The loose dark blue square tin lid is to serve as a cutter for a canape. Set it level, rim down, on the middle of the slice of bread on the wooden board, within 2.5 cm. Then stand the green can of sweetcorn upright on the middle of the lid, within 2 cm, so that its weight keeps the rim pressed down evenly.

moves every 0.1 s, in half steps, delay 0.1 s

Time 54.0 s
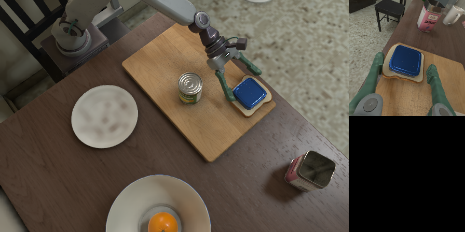C571 R549696342561553441430500429100

R468456499505502506500
R463460496507504507500
R461468496509506509500
R457470494509506511500
R451468493511506513500
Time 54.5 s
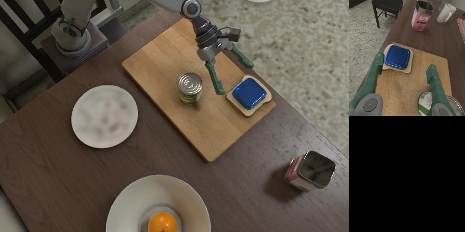C571 R540686342555560442428500431100

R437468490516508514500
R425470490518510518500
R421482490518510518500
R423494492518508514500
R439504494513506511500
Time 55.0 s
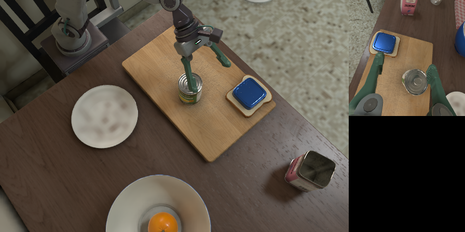C571 R521678339542575449423500437100

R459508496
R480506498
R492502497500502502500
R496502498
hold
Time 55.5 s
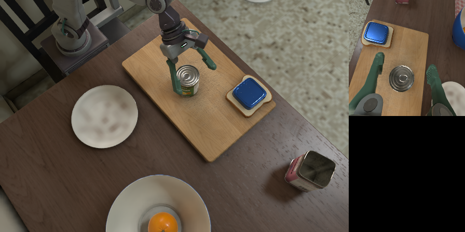C571 R513679339538579452421500438100

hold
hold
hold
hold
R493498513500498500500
